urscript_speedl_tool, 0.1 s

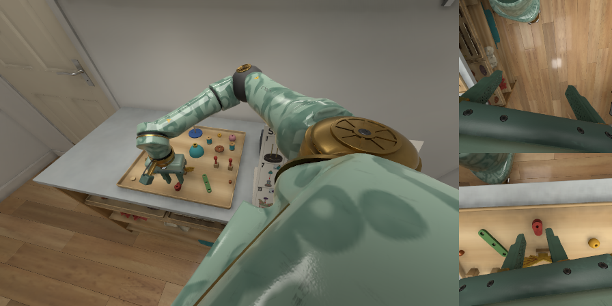R -199 481 300, 1 100 0, -100 1 2, 35. L -382 222 -133, 0 100 0, -57 0 -82, 110. Base. Head -55 48. Camera 548, 0 74 67, 100 0 0

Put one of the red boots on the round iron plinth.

speedl(in_tool([0.011, 0.021, 0.109, 0.00, 0.00, 0.17]), a=5) # right
rq_move(173) # right
speedl(in_tool([0.000, 0.000, 0.000, 0.00, 0.00, 0.00]), a=5) # left
rq_move(0) # left
set_base([0.000, 0.000, 0.00])
set_head([0.00, 0.00])
